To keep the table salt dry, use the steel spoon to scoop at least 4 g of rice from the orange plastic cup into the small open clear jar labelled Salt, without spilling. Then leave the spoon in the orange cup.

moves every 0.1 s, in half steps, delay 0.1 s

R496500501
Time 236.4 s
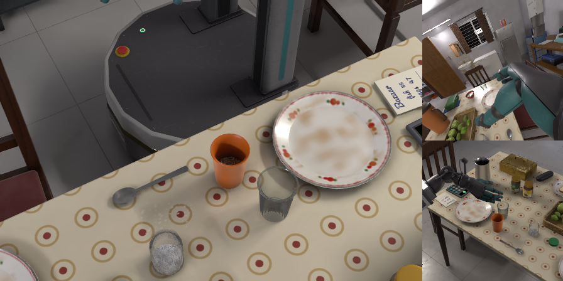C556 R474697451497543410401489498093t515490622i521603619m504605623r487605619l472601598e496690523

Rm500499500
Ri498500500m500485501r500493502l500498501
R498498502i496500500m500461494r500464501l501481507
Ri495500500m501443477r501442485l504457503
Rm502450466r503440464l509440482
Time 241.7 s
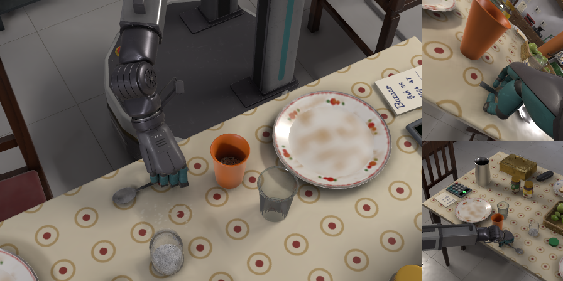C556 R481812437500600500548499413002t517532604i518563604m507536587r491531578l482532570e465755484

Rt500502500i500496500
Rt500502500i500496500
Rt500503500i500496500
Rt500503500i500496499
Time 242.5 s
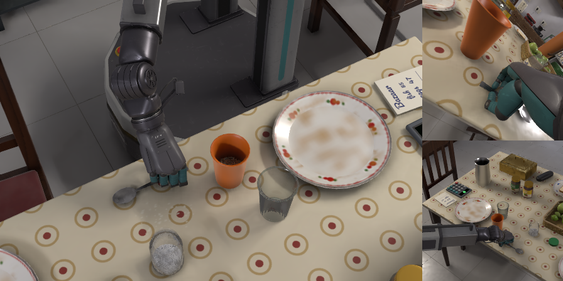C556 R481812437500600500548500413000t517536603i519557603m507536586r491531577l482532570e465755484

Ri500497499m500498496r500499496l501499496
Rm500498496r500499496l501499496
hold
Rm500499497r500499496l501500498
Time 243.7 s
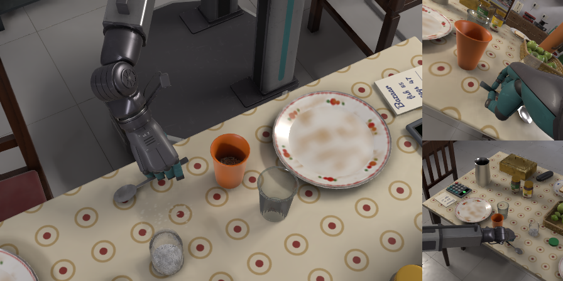C556 R482804437523597512546500411000t518537604i519557604m507533575r492529567l483531559e458751480

R494452499521508455500
R496450501524508452500
R496450501525506448500m500500498r500500498
R496452499523504447500
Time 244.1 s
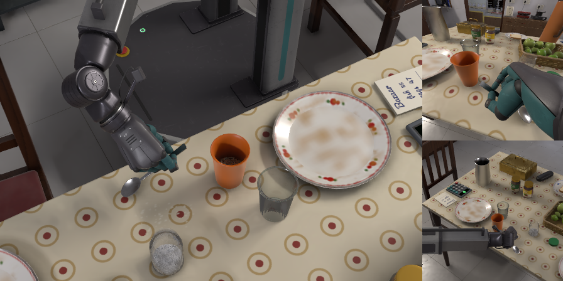C556 R482793438554580525541500409000t518537604i519557604m507533572r492529565l483531557e447749475

R496456499523504447500
R498462500522502449500
R496468501520500451500
R498476502517500454500
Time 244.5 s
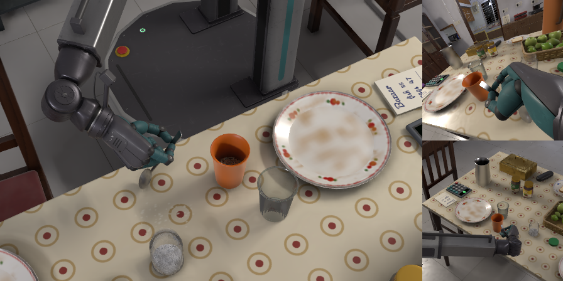C556 R483783438579550534540500408000t518537604i519557604m507533570r492529565l483531557e437754470

R502478500516500460500
R515462499511498474500
R529442500507498485500
R545426499503498495500
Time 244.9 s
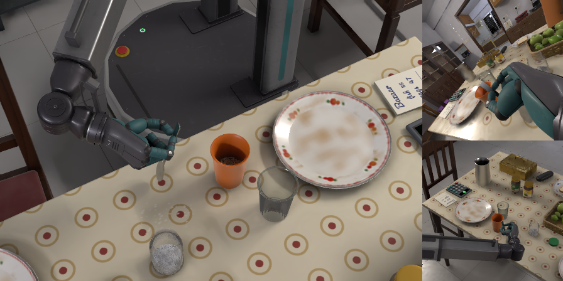C556 R485775438588526539540500408000t518537604i519557604m507533570r492529565l483531557e434760468

R553416498500498500500
R560416498498500502500
R566418499498502500500
R569428502502502492500
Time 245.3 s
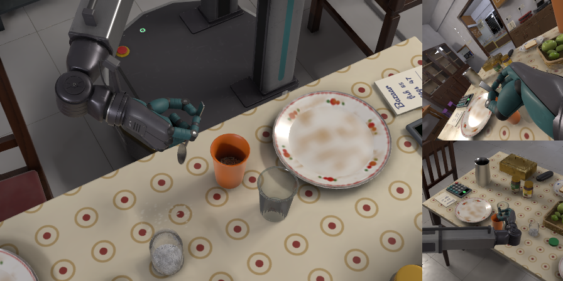C556 R498757437588526540541500409000t518537604i519557604m507533570r492529565l483531557e444746467

R569440502505502485500
R565460501509502477500
R551476500511502476500
R528490502
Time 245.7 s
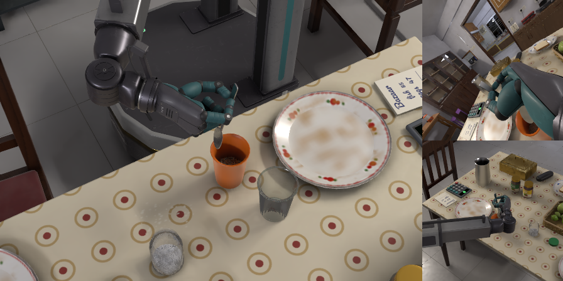C556 R513746438591513540540500408000t518537604i519557604m507533570r492529565l483531557e457739468

R508496502503500495500
hold
R496500501
hold
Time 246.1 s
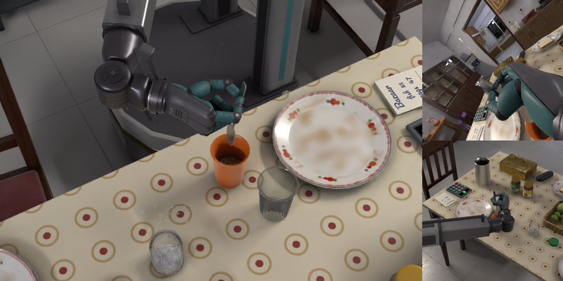C556 R515745438591508540540500408000t518537604i519557604m507533570r492529565l483531557e460740469

hold
R500524500500496498500
R504550501502490498500
R511568504499492506500
